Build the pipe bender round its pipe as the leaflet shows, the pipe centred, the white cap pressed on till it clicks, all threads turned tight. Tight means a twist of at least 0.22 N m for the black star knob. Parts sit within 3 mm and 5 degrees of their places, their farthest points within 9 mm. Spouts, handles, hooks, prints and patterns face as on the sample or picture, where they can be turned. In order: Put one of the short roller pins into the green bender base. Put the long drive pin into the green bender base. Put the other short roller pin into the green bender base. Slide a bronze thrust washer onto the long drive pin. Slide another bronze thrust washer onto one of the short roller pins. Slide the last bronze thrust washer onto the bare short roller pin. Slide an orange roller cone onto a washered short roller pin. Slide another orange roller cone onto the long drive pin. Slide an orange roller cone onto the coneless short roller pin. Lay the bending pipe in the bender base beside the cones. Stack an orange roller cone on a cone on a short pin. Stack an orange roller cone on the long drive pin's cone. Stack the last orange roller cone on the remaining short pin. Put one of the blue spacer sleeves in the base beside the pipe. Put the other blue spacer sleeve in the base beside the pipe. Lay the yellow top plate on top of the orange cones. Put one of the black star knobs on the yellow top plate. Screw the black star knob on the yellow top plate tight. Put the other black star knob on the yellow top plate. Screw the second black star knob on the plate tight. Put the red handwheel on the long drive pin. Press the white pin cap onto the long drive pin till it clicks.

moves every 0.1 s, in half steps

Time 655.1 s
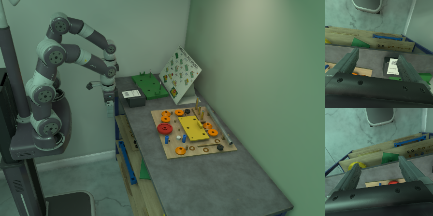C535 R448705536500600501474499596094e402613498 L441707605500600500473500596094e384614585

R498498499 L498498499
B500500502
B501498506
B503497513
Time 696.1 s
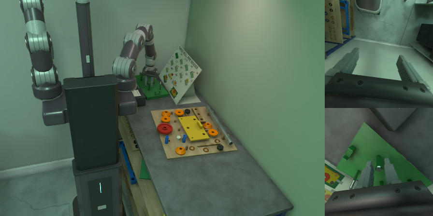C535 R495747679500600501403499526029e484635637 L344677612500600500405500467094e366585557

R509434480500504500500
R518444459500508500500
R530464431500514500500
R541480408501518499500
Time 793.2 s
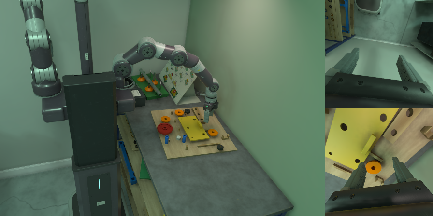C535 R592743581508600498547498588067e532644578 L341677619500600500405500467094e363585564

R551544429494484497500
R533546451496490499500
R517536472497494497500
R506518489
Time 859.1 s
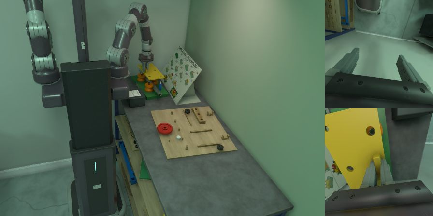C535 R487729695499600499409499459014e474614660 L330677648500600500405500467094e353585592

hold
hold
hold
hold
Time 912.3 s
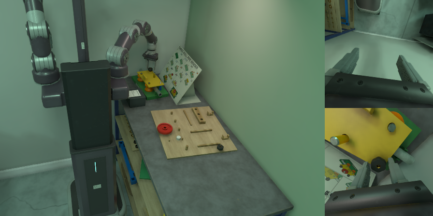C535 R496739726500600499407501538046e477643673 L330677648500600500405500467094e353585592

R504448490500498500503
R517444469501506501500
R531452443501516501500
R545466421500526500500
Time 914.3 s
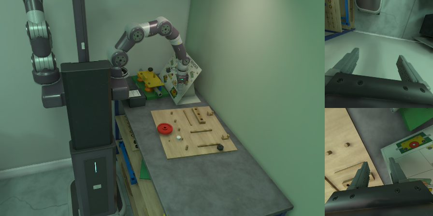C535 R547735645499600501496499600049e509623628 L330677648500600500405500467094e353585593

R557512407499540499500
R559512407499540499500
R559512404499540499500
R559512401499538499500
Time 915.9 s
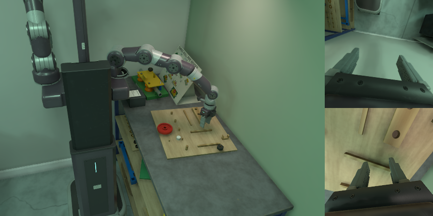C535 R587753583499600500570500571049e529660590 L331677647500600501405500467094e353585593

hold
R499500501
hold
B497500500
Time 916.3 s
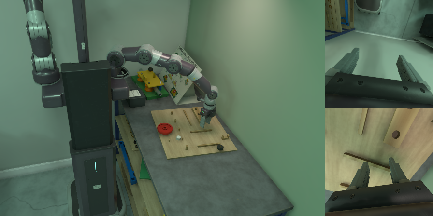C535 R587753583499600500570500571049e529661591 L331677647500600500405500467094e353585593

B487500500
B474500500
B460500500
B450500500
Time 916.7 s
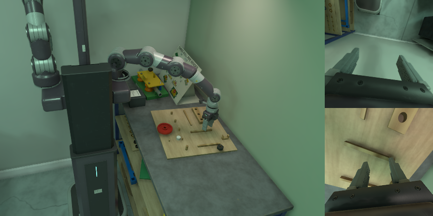C535 R590753572500600499570501571049e532661582 L334678637500600500405500467094e356584584

B443500499
B441500499
B442500499
B448499500
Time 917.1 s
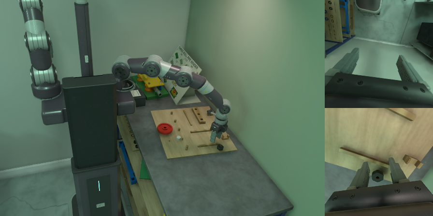C535 R599754548499600500570500571049e539661559 L343677613500600501405500468094e364585561

B455499500
B468500500
B481500500
hold
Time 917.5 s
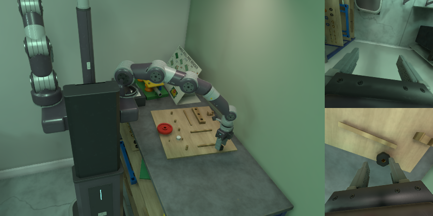C535 R603754536499600500570500571049e544660545 L347677601500600501405500468094e368585548

hold
hold
hold
hold
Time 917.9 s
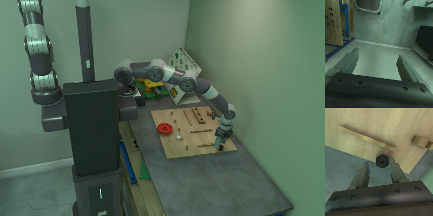C535 R602753538500600500570500571049e544661545 L346677603500600500405500468094e368585548

hold
hold
hold
hold
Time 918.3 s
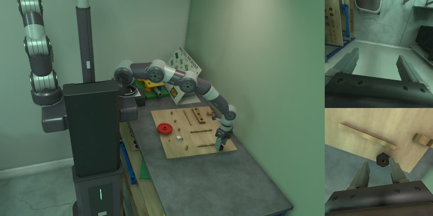C535 R603753537499600500570500571049e544661545 L346677602500600501405500468094e369585548

hold
R506506508
R511516514500500497500
R509528511
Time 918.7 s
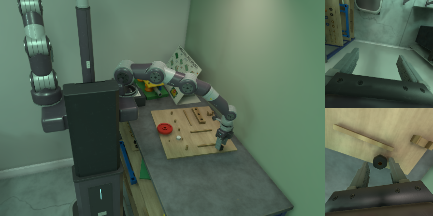C535 R604756539500600500570500571049e545664546 L346677602500600500405500468094e369585548

R503530506
R499524501
R497510500e501508499
Re501500499
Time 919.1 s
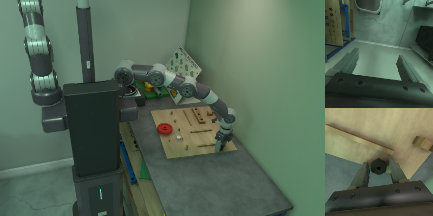C535 R605760539500600500570500571049e545669546 L346677602500600500405500468094e369585548

R499498499
hold
R497500500500500500460
R499498501501500499460
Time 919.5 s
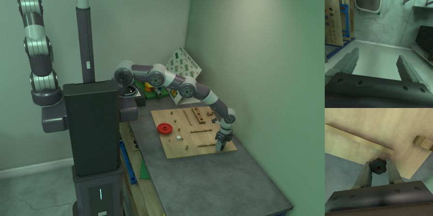C535 R605760539501600500570500571037e545669546 L346677602500600500405500468094e369585547

R497498500501500499464
R497498500500500500500
R496494501
R497474503
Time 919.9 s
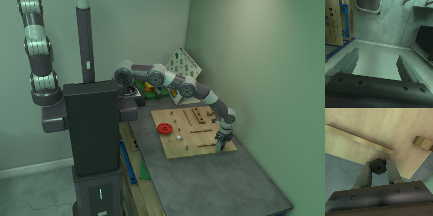C535 R604760539501600500570499571037e545669546 L346677602500600500405500468094e369585547

R496452507500498500500
R480446528500490500500
R462452555500480500500
R449460579500472500500
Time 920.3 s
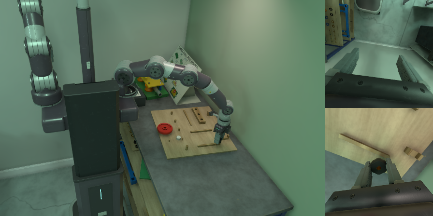C535 R601751545502600500565499576037e544654550 L346677602500600501405500468094e369585547

R442466592500468503500
R439472598500464503500e486430557 Le500498500
R439476598501462501500
R439480598501460501500
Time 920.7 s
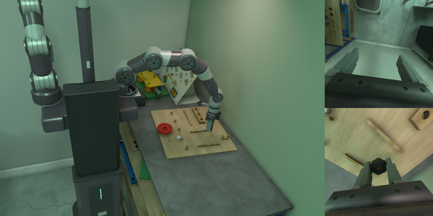C535 R588745567501600500542499591037e541639561 L346677603500600500405500468094e369585547

R438484596501460501500
R439484595501460501500
R442484592501460501500
R444484591500460503500
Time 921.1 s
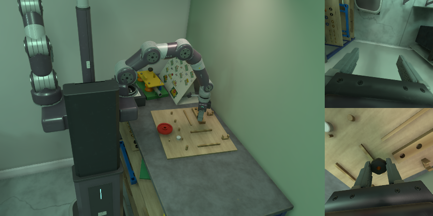C535 R577743584501600500518500598037e535631573 L346677603500600500405500468094e369585547

R445484589501458501500
R445486589501458501500
R446486588500460500500
R445486586500460500500
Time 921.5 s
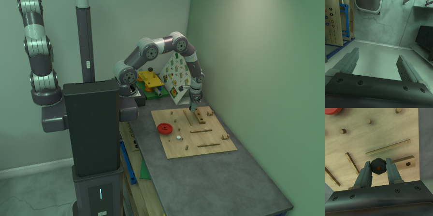C535 R565740604501600500485500599037e529627585 L346677603500600500405500468094e369585547

R446484585501460501500
R446486585501460501500
R448486584501460501500
R448486584501460501500
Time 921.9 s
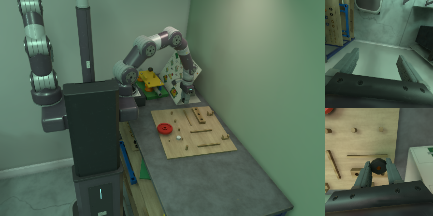C535 R554737621501600500458500591037e521625595 L346677603500600500405500468094e369585547

R446486585501458501500
R446486588500458500500
R446486588500460500500
R445484589501460501500
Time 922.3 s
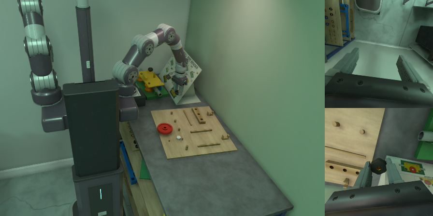C535 R544735637501600500437501577037e513625605 L346677603500600500405500468094e369585547

R444484591501460501500
R444484591501460501500
R444486591501460501500
R441486593501460501500
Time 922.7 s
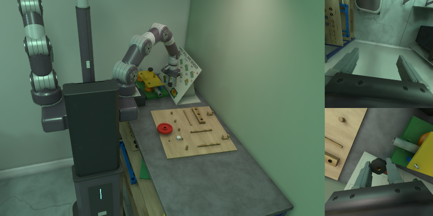C535 R532732656500600500417500556037e505627615 L346677603500600500405500468094e369585547

R441490596500462500500
R439494598500462500500
R441500593503464500500
R452508574503472500500
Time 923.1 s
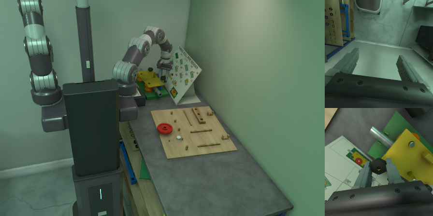C535 R520731676500600499405500532037e497635624 L346677603500600500405500468094e369585547

R466514554503480500500
R483512525501488501500
R494504506
hold
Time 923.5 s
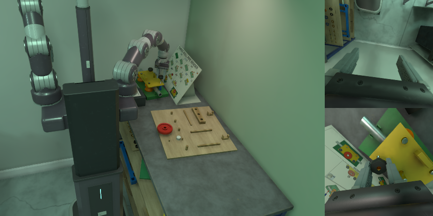C535 R515733684500600500402500522037e495641628 L346677603500600500405500468094e369585547

hold
hold
hold
hold
hold
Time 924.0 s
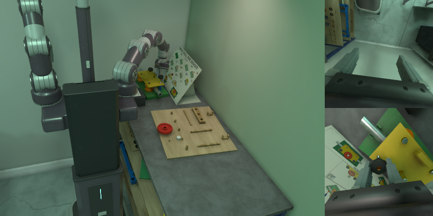C535 R516733684500600500403500522037e495641628 L346677603500600500405500468094e369585547

hold
R499498496
R499502496501500499500
R499506496
R500508497
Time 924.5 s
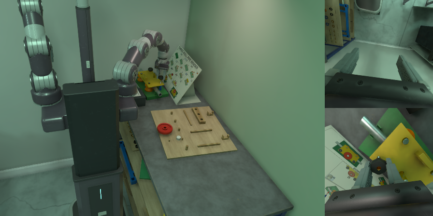C535 R516735684500600500403500522037e495642628 L346677603500600500405500468094e369585547

R501510496
R501510496501500499500
R499510496
R499508496
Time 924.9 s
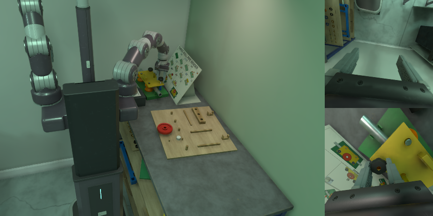C535 R516737683501600501403501522037e495643628 L346677603500600500405500468094e369585547

R499508496
R499508496
R497510497
R499510496
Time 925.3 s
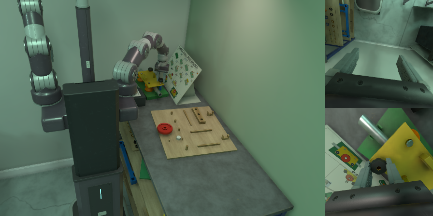C535 R516740683501600501403501522037e495645629 L346677603500600500405500468094e369585547

R500510497
R500508497
hold
hold
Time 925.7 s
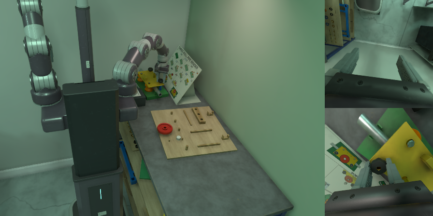C535 R516741684501600501403500522037e495646629 L346677603500600500405500468094e369585547

hold
R499502496501542499500
R499502496501586499500
R499502496501606501500
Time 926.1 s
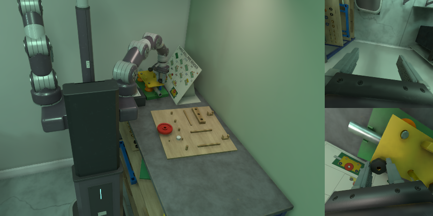C535 R516741684501600501418500557036e495646629 L346677603500600500405500468094e369585547

R499502496501608501500
R499502496501610501500
R499502496501608501500
R499502496503608500500
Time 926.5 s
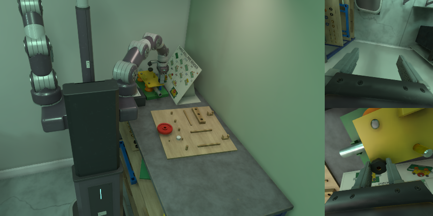C535 R516741683501600501480500598036e495646629 L346677603500600500405500468094e369585547

R499502496503608500500
R497502497503608500500
R497502497503608500500
R497502497503608500500
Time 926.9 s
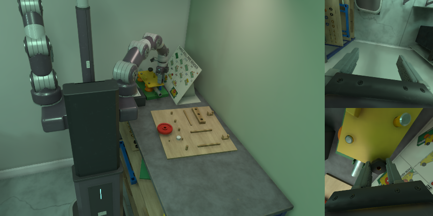C535 R516741683501600501554499584036e495646629 L346677603500600500405500468094e369585547

R499502499503610500500
R499502499503608500500
R499502499503608500500
R499502499501608499500
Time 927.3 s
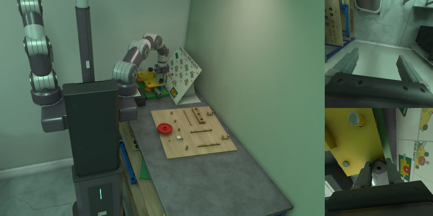C535 R516741683500600501597499523036e495646629 L346677603500600500405500468094e369585547

R499502499501600499500
R499502499501566499500
hold
hold
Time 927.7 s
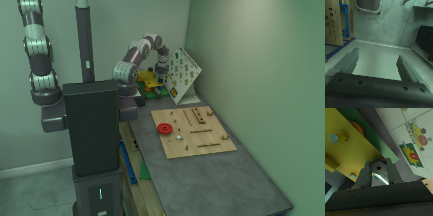C535 R516741683500600501599500485036e495646629 L346677603500600500405500468094e369585547

hold
R499498499500500500500
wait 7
R499498499500500500510
hold
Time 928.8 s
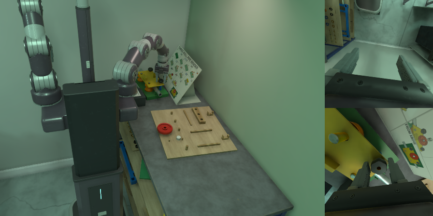C535 R516741683500600501599500485046e495646629 L346677603500600500405500468094e369585547

hold
R499496496
R499496496501490499500
R500498497501450499500
